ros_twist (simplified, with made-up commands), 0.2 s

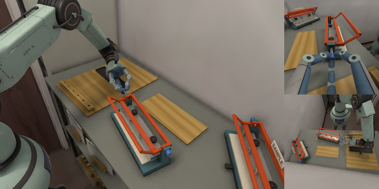R 471 64 94, -23 -89 -40, -79 41 -46, 13, tips 0 -14 146, 14 7 146, -13 7 146. Base. Camera 97 -504 614, 50 59 -63, 77 -63 3

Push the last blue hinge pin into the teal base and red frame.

twist: {linear: {x: -0.004, y: -0.025, z: 0.000}, angular: {x: 0.00, y: 0.00, z: 0.00}}
gripper: {position: 0.000}
thumb: {thumb_x: 0.000, thumb_y: 0.000, thumb_z: 0.000}
index: {index_x: 0.000, index_y: 0.000, index_z: 0.000}
middle: {middle_x: 0.000, middle_y: 0.000, middle_z: 0.000}
cmd_vel: {linear: {x: 0.000, y: 0.000}, angular: {z: 0.00}}
